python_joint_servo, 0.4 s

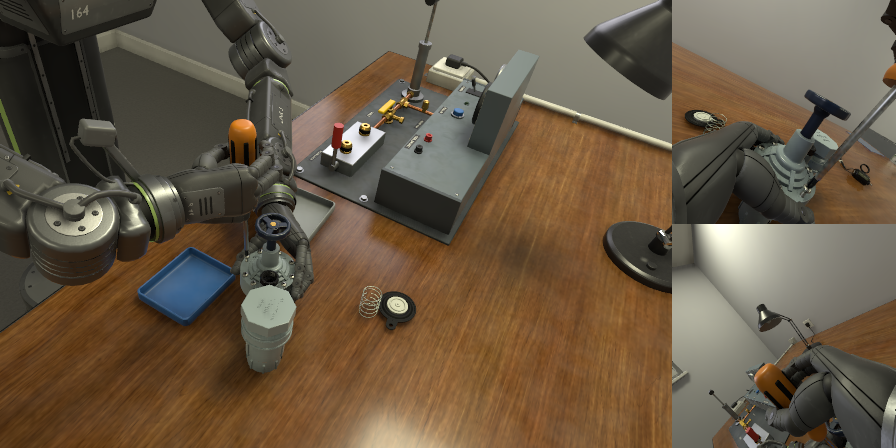R joints 91 58 -110 76 13 56 154, 563 -210 250, -33 94 -12, 94 33 5, 23, tips 13 22 104, 20 57 105, 5 57 106, -8 34 55, -18 33 49. L joints 50 -3 -70 58 -1 -12 127, 601 -223 70, 8 -95 -31, -100 -8 0, 72, tips 13 1 105, 18 -88 105, 3 -79 106, -10 -79 103, -23 -77 90. Torso joints 638. Camera 840 -581 566, -29 69 -67, 87 49 12
right.servo_j([1.586, 1.020, -1.918, 1.324, 0.235, 0.984, 2.682])
right.gripper.move(0.023)
right.move_thumb(0.013, 0.022, 0.104)
right.move_index(0.020, 0.057, 0.105)
right.move_middle(0.005, 0.057, 0.106)
right.move_ring(-0.008, 0.034, 0.055)
right.move_little(-0.018, 0.033, 0.049)
left.servo_j([0.870, -0.051, -1.229, 1.011, -0.014, -0.214, 2.208])
left.gripper.move(0.072)
left.move_thumb(0.013, 0.001, 0.105)
left.move_index(0.018, -0.088, 0.105)
left.move_middle(0.003, -0.079, 0.106)
left.move_ring(-0.010, -0.079, 0.103)
left.move_little(-0.023, -0.077, 0.090)
torso.move(0.638)

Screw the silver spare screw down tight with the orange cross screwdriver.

right.servo_j([1.587, 0.975, -1.925, 1.244, 0.210, 1.091, 2.705])
right.gripper.move(0.017)
right.move_thumb(0.013, 0.024, 0.105)
right.move_index(0.020, 0.053, 0.106)
right.move_middle(0.005, 0.052, 0.106)
right.move_ring(-0.008, 0.034, 0.054)
right.move_little(-0.017, 0.033, 0.050)
left.servo_j([0.870, -0.049, -1.230, 1.010, -0.012, -0.213, 2.209])
left.gripper.move(0.057)
left.move_thumb(0.012, -0.018, 0.106)
left.move_index(0.016, -0.079, 0.107)
left.move_middle(0.003, -0.065, 0.105)
left.move_ring(-0.010, -0.077, 0.103)
